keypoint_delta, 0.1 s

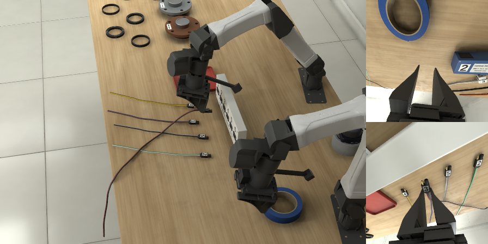R 49 1257 1432, -16 99 -2, -8 -4 -100, 16. L 194 1216 1001, -25 97 1, 5 2 -100, 35. Camera 1325, -1 68 74, 100 1 0

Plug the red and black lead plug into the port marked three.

R509500500496499488504501508 L500500500500500504500500496
